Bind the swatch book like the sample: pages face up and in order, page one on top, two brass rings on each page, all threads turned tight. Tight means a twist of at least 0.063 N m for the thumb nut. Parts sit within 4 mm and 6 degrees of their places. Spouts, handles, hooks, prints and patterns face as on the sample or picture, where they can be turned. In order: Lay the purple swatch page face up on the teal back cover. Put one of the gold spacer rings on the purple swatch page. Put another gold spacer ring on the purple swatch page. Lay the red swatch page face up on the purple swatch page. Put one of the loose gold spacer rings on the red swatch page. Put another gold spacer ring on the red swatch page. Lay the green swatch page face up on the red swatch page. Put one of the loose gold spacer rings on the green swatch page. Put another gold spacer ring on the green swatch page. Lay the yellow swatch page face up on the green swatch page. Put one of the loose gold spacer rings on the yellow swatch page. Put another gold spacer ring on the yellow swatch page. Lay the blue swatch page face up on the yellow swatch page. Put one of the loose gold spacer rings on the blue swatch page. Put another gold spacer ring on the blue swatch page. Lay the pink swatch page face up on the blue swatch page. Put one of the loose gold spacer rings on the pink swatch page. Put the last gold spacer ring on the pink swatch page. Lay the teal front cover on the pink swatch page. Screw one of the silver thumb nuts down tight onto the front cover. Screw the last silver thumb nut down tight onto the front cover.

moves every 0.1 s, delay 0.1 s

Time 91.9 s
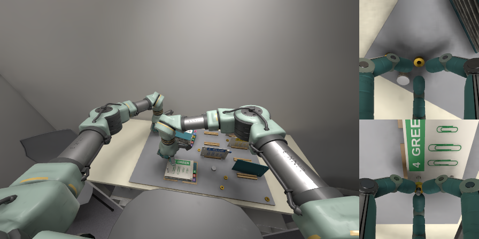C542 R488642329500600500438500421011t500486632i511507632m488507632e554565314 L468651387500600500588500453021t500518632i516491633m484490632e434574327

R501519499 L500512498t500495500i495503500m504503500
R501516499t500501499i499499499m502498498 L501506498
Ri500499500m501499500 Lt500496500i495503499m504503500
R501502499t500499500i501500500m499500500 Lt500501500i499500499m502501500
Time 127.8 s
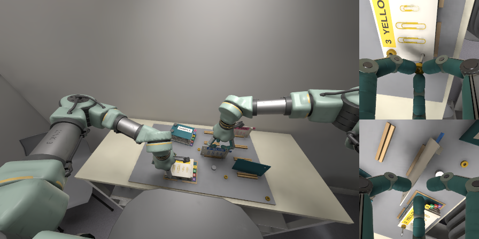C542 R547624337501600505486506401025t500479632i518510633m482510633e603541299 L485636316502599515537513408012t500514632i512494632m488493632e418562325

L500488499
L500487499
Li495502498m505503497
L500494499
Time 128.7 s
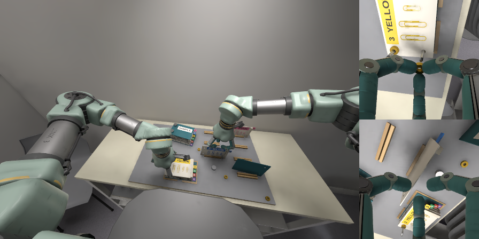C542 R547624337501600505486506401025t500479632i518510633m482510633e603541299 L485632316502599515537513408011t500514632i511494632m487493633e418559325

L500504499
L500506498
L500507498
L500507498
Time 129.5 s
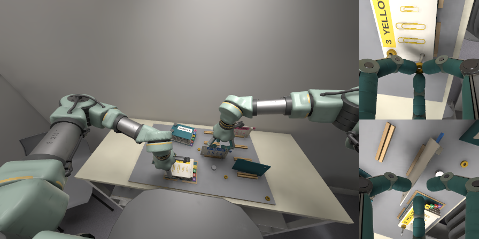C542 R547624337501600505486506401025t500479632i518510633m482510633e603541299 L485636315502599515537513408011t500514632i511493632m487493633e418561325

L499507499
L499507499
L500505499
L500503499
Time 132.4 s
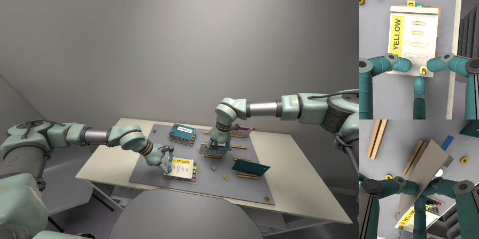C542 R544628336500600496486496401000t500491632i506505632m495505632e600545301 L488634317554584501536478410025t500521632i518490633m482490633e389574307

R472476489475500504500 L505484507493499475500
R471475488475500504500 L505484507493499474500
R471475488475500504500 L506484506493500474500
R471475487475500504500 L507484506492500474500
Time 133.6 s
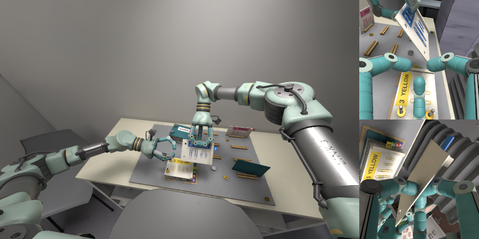C542 R521610326490573433490432427000t500491632i506505632m495505632e570546312 L495619324598517487501439421025t500521632i518490633m482490633e382596289

R501498498 L506491504496501485500
hold
L502496500499500495500
hold
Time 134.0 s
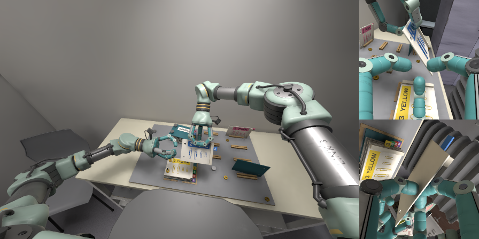C542 R521609326490573432490431428000t500491632i506505632m495505632e570546313 L496617325599501486490436424025t500521632i518490633m482490633e386604287

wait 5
L502498499
hold
hold
hold
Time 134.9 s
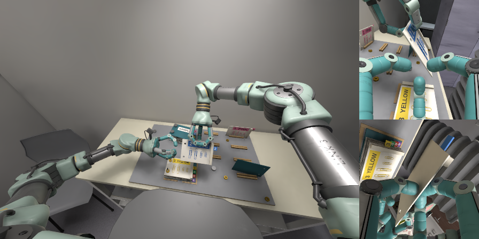C542 R521609326490573432490432428000t500491632i506505632m495505632e570546313 L497616326599500486489436424025t500521632i518490633m482490633e387605287

L501499498
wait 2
L506498499
L511498500
L517497499
L520497498500500501500t500496500i496502500m504502500
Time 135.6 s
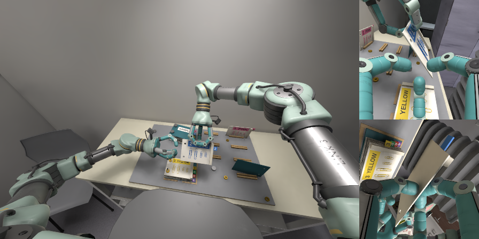C542 R521609326490573432489432428000t500491632i506505632m495505632e570546313 L498616325599500486489436424025t500521632i518490633m482490633e388605287

L520497496t500495500i496503500m505502500
L518497496i495503500m505502500
L512498496t500496500i495503499m505503499
Lt500496500i495503499m505503499
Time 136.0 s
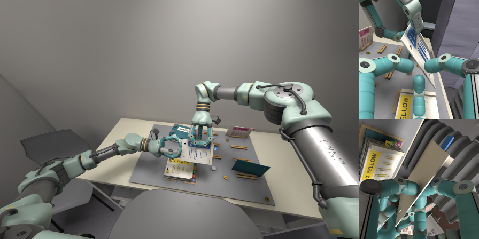C542 R521609326490573432490432428000t500491632i506505632m495505632e570546313 L503616325599501486490436424017t500516632i514492633m486492633e391606290

L503499498i495502500m505503500
Lt500496500i496502500m504502500
Lt500496500i496502500m504502500
Lt500496500i496503500m504503500
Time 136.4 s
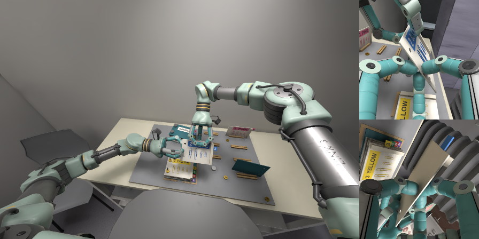C542 R521609326490573432489432428000t500491632i506505632m495505632e570546313 L505616325599501486490436424006t500512632i509495633m491495633e391607290

Lt500501500i496503500m500501500
Lt500497497i495503496m505503496
Rt500514489i482489482m518488482 Lt500489491i487508486m514508486
Rt500505497i493496495m507495495 Lt500482485i480512477m522512477
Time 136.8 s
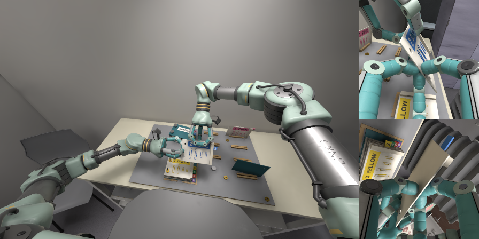C542 R521609326490573432490432428000t500491632i506505632m495505632e570546313 L505616325599501486490436424002t500511633i506496633m492496633e391607290

R501498499t500499500i501500500m499500500 Lt500482485i478513475m523513475
R501498500t500498500i502501500m498501500 Lt500482486i479513477m521514477
R501497501t500496500i502502500m497502500
R502492504t500496499i503502499m497502499
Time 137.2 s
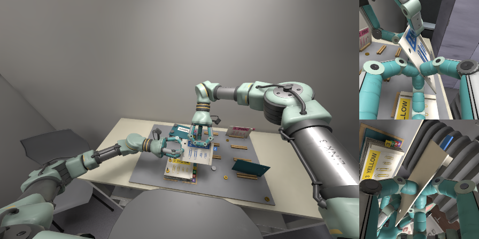C542 R521609326490573432490431428002t500489633i507505633m494505633e570546313 L505616325599501486490436424000t500509631i506495631m495495631e391607290

R503486508t500489500i510505500m490505500 Lm521514477
R505472513502500499500t500492500m490504500
R508462515505501498500 L500499499
R521463503510503495500 L496501499496500500500
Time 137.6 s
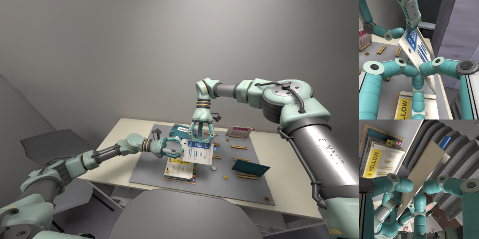C542 R522606328490573432489432428019t500480632i514509633m486509632e568544313 L505616325599501486490436424000t500509631i506495632m495495631e391607290

R534473487514505493500t500502500i500499500m500499500 L491504498492500501500
R547489472516507493500m501499500 L481511497482500503500e490494495
R553502465517507493500 L470518496472500504500e485491491
R554514463517507494500 L461525495463500505500
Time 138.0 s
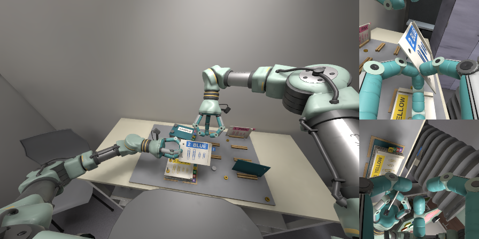C542 R530597328493581442482442420023t500481632i517510633m483510632e579534308 L503617324599501486490430429000t500509631i506495632m495495631e390606289

R553523464517507494500 L457530495458500505500
R547533466517508494500 L462535496456500506500
R543543470518508494500 L471539497457500506500
R534552475518508495500 L483536498464500505500
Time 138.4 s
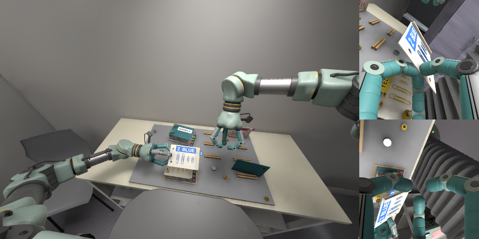C542 R546604318495591459472459413021t500481632i517509633m484509632e602533298 L490626324599500485495407464000t500509631i506495632m495495631e384604285

R526559480518508495500 L492529498473500504500
R517563486517508496500 L498518498484500502500
R510566490517508496500
R504566494516508497500e505538501
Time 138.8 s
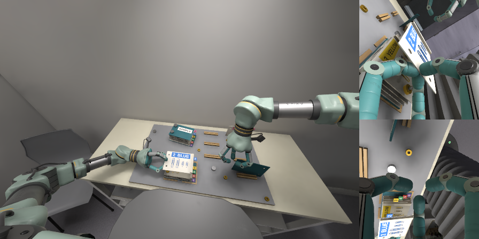C542 R556622312497597478463479410021t500481632i517509633m484509632e614541291 L485636323599500485499400497000t500509631i506495632m495495631e385606284

R501564495515507497500
R500554497513506498500
R500541497510504499500
R500524498
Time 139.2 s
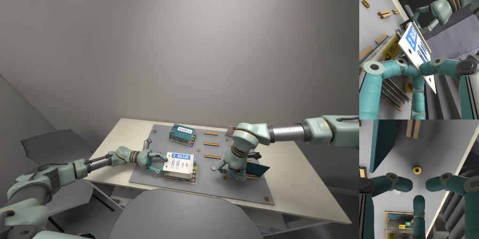C542 R557640312499600492456493411021t500481632i517509633m484509632e616553291 L486638323599499486499400500000t500509631i506495632m495495631e386606284

R500511498
hold
hold
hold
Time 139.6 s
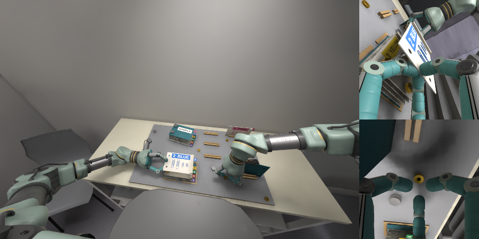C542 R557648311500600499453499412021t500481632i517509633m484509632e616557291 L486638323599499486499400499000t500509631i506495632m495495631e386606284

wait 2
L501499499499500501500
L501500499499500502500
L502501498500500503500
L503502498500499503500
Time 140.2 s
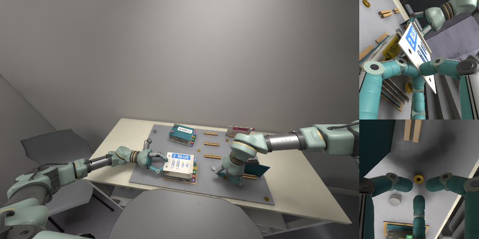C542 R557649311500600499453499412021t500481632i517509633m484509632e616557291 L486638323599500486500400500000t500509631i506495632m495495631e386606284

L503502498500499504500
L502504498500500504500
L501505498501500504500
L501506499501500504500
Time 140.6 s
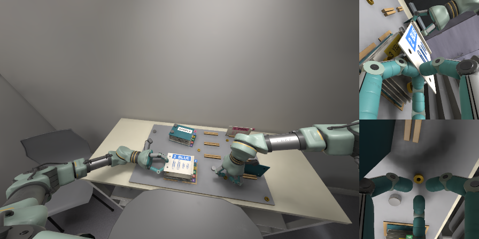C542 R557649311500600499453499412021t500481632i517509633m484509632e616557291 L486639323599504486504400500000t500509631i506495632m495495631e385605285

L501506499501500505500
L501506499501500506500
L500505499501500506500
L500505499501500506500
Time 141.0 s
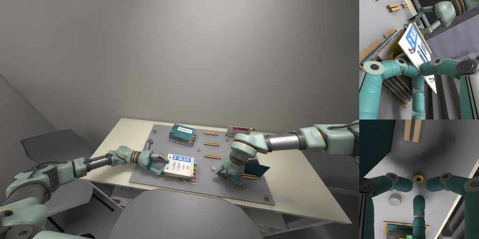C542 R557649311500600499453499412021t500481632i517509633m484509632e616557291 L487641323599509486509400499000t500509631i506495632m495495631e385604285

L501504499501500505500
L501502499
hold
L501499499500500500500
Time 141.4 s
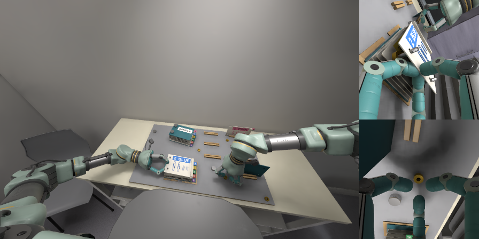C542 R557649311500600499453499412021t500481632i517509633m484509632e616557291 L486643323598515486514401498000t500509632i505495632m495495631e384603286

L501499499500500499500
hold
hold
L501499499500500499500
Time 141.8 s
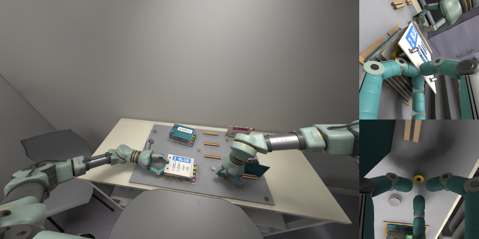C542 R557649311500600499453499412021t500481632i517509633m484509632e616557291 L487642323598514486514401498000t500509632i505495632m495495631e384603286

hold
hold
L501501498
L501502498500500500500
hold
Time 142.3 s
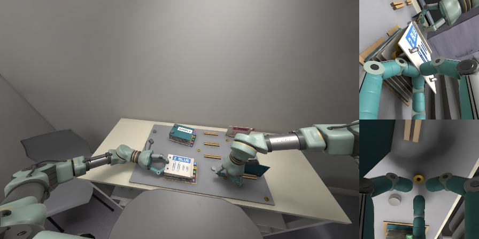C542 R557649311500600499453499412021t500481632i517509633m484509632e616557291 L486642323598514486514401498000t500509632i505495632m495495631e385603286

hold
hold
R500500499 Lt500483486i480513478m520513478
R500506499 Lt500491494i489507491m511507491
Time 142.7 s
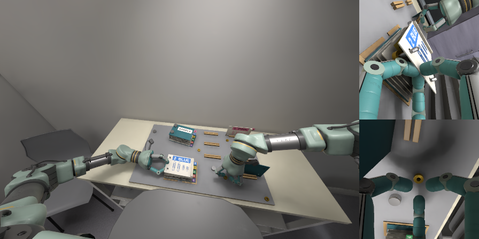C542 R557649311500600499453499412021t500481632i517509633m484509632e616557291 L486643323598514486514401498000t500509632i505496632m495495631e385603286

R500513499501501500500 L501500498t500501500i499500500m501500500
R501518499 Lt500502500i501499500m499499500
R501518499t500504500i496498500m504498500 L500499499t500503500i503498500m497498500
R501513499i495498500 L497499499t500503500i503497500m496497500
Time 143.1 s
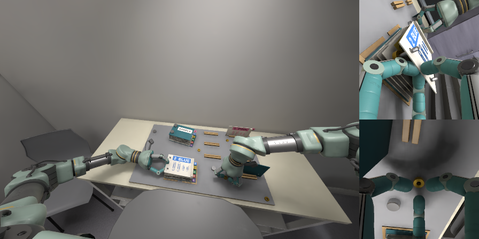C542 R557653311500600500453500412021t500481632i516509633m484509632e616560291 L486643323598514486514401498002t500511632i507496632m494496632e385603286

R500508499t500504500i495498500m504498500 L494498500t500503500i503497500
Rt500504500i495497500m504497500 L491498500i503497500m497497500
Rt500504500i495497500m504497500 L487497501t500500499i503497500m497497500
Rt500499500i499499499m501500500 L479493504t500499500i503499500m497499500
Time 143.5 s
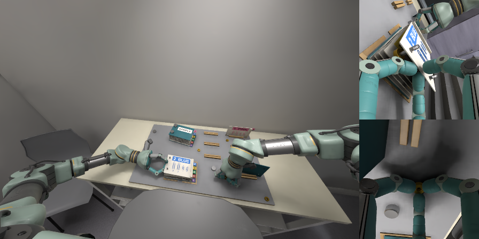C542 R557655311500600500453500412012t500486633i512507633m488507633e615562291 L485643323598514486514401498010t500515632i510493632m490493631e384603285

Rt500501498i496498497m503498498 L470489507500500498500t500503500i505498501m495498501
Rt500503497i495497495m505498496 L461480514499500496500t500506501i507497501m493497501
R500499500 L454471519499500493500
R499492500i495498497 L451465523499500491500i504499500
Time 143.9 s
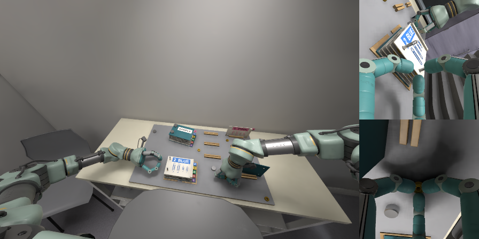C542 R557655311500600500453500412011t500486632i511506632m488507633e615562291 L475639326598512486512401499020t500518632i515490633m485490632e381600284

R494483501t500504498i494497497m505497497 L451463523499500491500t500502500m498500500
R480473505500501500500 L460469519499500492500t500501500
R463466509500502500500 L470476514
R447467513500504500500e459484532 L483485508500500496500
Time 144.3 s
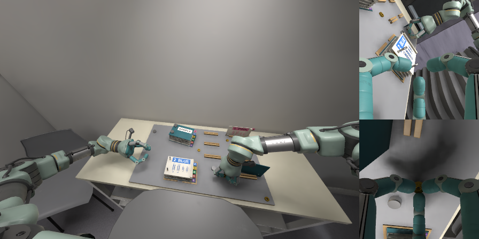C542 R554651312500600500452500412011t500486633i511507633m488507633e615560292 L461629333599503486503400500025t500520632i518490632m482490632e377595283

R437472515500505500500 L492492504500500498500
R432478517500505500500
R430483518500505500500 L500498499
R429485518500505500500
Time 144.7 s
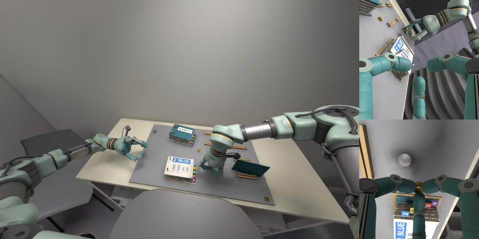C542 R535642317500600500448500415011t500486633i511507633m488507633e601556302 L458626335599500486500400500025t500521633i518490632m482490632e377594283

R428486518500505500500
R428486517500505501500
R428487518500505501500
R429487517500505501500
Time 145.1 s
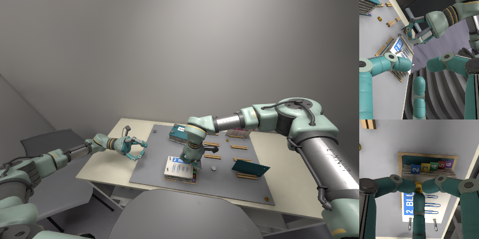C542 R515639323501600500444500417011t500486633i511507633m488507633e581556311 L458626334599500486500400500025t500521633i518490632m482490632e377594283

R433488517501505500500
R444489513501504500500
R459491510501503500500
R476494505i495497496m505496495
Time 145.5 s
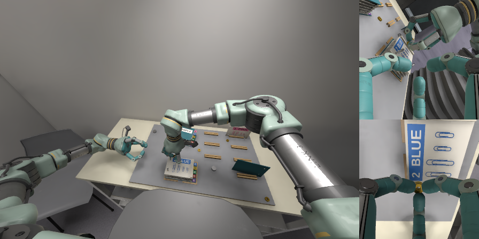C542 R493635329501600500439500421011t500486633i511507633m488507633e560556314 L458626334599500486500400500025t500521633i518490632m482490632e378594283

hold
hold
hold
hold
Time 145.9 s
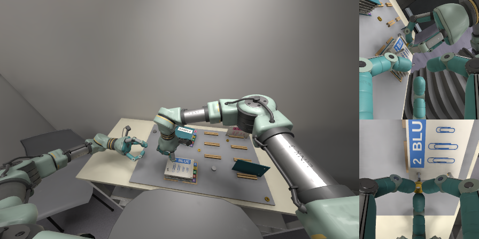C542 R488634330500600500438500421011t500486633i511506633m488507632e554556314 L458626334599500486500400500025t500521633i518490632m482490632e378594283

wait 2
Lm500500501
Lt500507506i506496506m494496506
Lt500526515i522487515m478487515
Lt500543516i538478516m462478516
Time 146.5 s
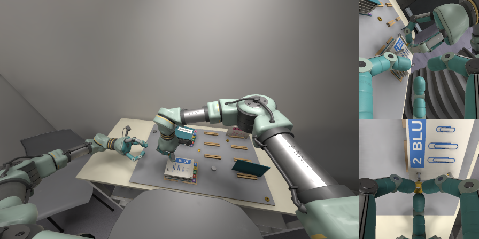C542 R488634330500600500438500421011t500486633i511506633m488507632e554556314 L458626334599500486500400500032t500524636i521488636m479488636e378594283

Rt500504497m505497497 Lt500548508i545474508m455474508
Lt500537500i531482501m469482501
Lt500522497i519489497m481489497
hold
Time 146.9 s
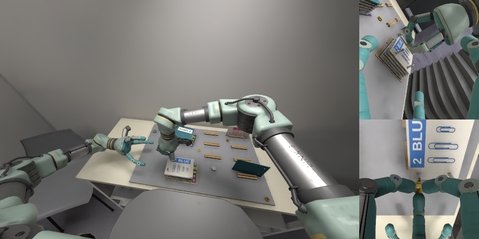C542 R488634330500600500438500421011t500486633i511506633m488507632e554556314 L458626334599500486500400500129t500573649i563464649m437464649e378594283

Lt500503499
hold
R500501498
R500503498
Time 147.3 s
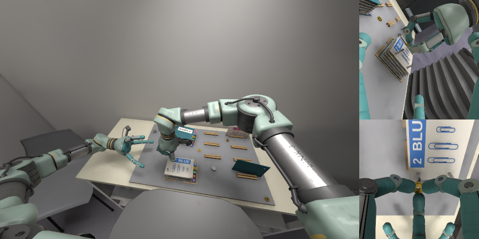C542 R488634330500600500438500421011t500486633i511507633m488507632e554556314 L458626334599500486500400500142t500582647i570460647m429459647e378594283

R500505497
R500506498
R500507498
R501507498
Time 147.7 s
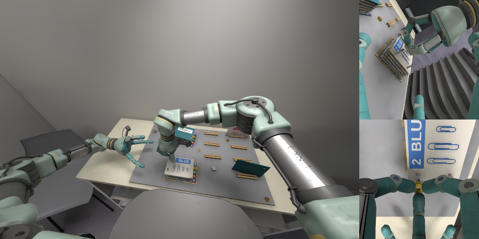C542 R488636329500600500438500421011t500486633i511507633m488507632e554557314 L458626334599500486500400500142t500582646i570460647m429459647e378594283

R501507498
R501507498
R501507499i496496497m505496497
R501498499
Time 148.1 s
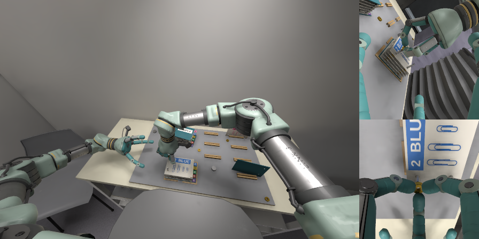C542 R488638329500600500438500421011t500486632i511507632m487507633e554559315 L458626334599500486500400500142t500582646i570460647m429459647e378594283

hold
hold
hold
hold
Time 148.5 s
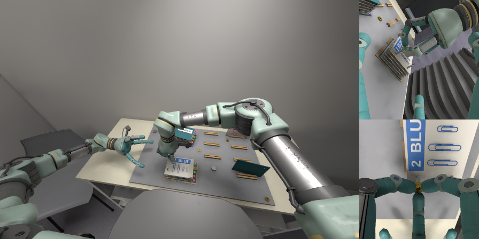C542 R488638329500600500438500421011t500486632i512505633m487506633e554559314 L458626334599500486500400500142t500582646i570460647m429459647e378594283

hold
R501495499
R501491499
R501488499i495498497m506497495
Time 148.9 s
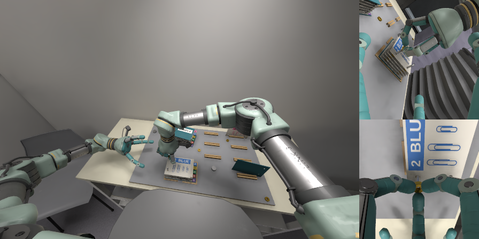C542 R488638329500600500438500421011t500486632i512505633m487506633e554559314 L458626334599500486500400500142t500582646i570460647m429459647e378594283

R501488498
R501491498
hold
hold
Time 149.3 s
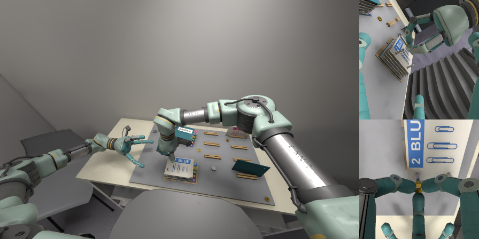C542 R488634329500600500438500421011t500486632i512506633m488506632e554557314 L458626334599500486500400500142t500582646i570460647m429459647e378594283

hold
hold
R501500499
R501502499
R501505499
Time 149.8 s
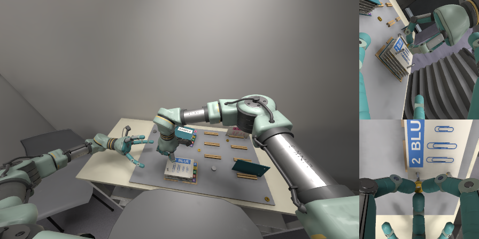C542 R488634329500600500438500421011t500486632i512506633m488506632e554556314 L458626334599500486500400500142t500582646i570460647m429459647e378594283

R500506499i494498496
R500507499
R500507499
R501507499
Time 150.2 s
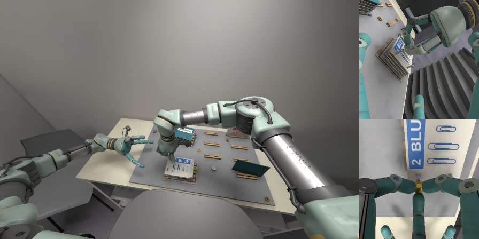C542 R488636329500600500438500421011t500486632i511506633m488506632e554558314 L458626334599500486500400500142t500582646i570460647m429459647e378594283

R501506499
R501506499
R501507499
R501507499
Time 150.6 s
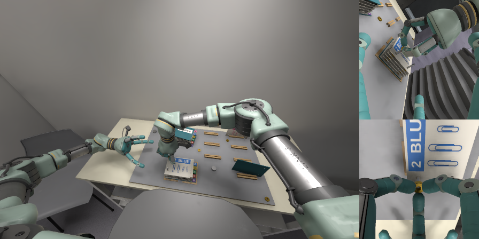C542 R487639329500600500438500421011t500486632i511506633m488506632e553559314 L458626334599500486500400500142t500582646i570460647m429459647e378594283

R501507499
R501507499
R501507498
R501506498
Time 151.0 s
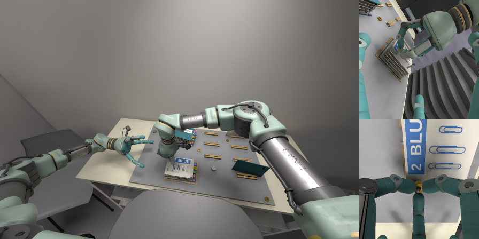C542 R488642330500600500438500421011t500486632i511506633m488506632e553561314 L458626334599500486500400500142t500582646i570460647m429459647e378594283

R501506498
R501506499
R501506499
hold
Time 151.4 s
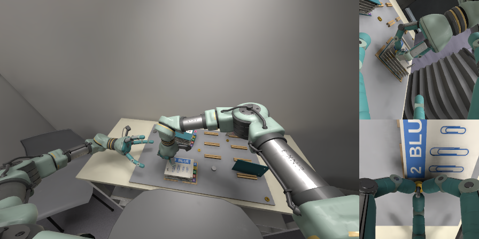C542 R488644329500600500438500421011t500486632i511506633m488506632e553563314 L458626334599500486500400500142t500582646i570460647m429459647e378594283

hold
hold
R501499498t500503499i496497497m504498498
R501498499t500501499i498499499m502499499
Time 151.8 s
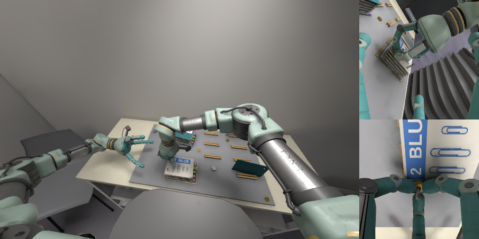C542 R488645330500600500438500421011t500486632i511507633m488506632e553564314 L458626334599500486500400500142t500582646i570460647m429459647e378594283

R501494499t500499500i501500500m499500500
R502489500t500498500i502501500m498501500
R510479504500497500500t500496500i504502500m497502500
R521473509500492500500i505503500m496502500
